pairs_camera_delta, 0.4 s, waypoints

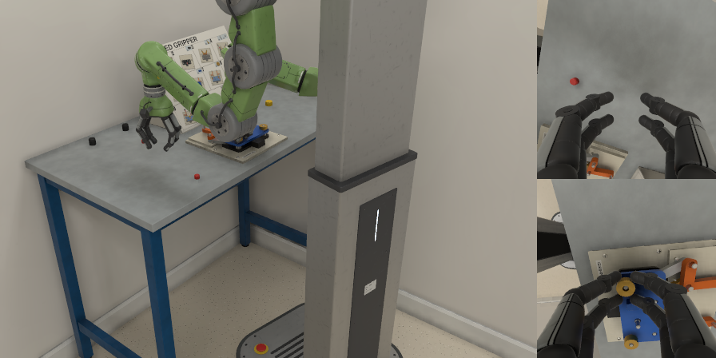R -95 -135 1747, 0 88 48, -74 -32 59, 12, tips 20 -14 146, 18 14 146, -18 12 145, -18 -13 146. L -315 -105 1626, 0 88 48, -97 -12 22, 36, tips 18 26 146, 18 -26 147, -18 -27 147, -18 27 147. Base. Camera 776, -1 -88 -48

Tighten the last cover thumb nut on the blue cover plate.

R: position x=+0 y=-10 z=-7 rotation rx=+0.0 ry=-24.3 rz=-13.1 grip=+6 thumb thumb_x=-1 thumb_y=-3 thumb_z=+1 index index_x=+0 index_y=+3 index_z=+0 middle middle_x=+0 middle_y=+5 middle_z=+1 ring ring_x=+0 ring_y=-4 ring_z=+1 | L: position x=+0 y=+0 z=+0 thumb thumb_x=+0 thumb_y=+1 thumb_z=+0 index index_x=+0 index_y=+0 index_z=+0 middle middle_x=+0 middle_y=+0 middle_z=+0 ring ring_x=+0 ring_y=+0 ring_z=+0 | base forward=+0 left=+0 turn_left=+0.0
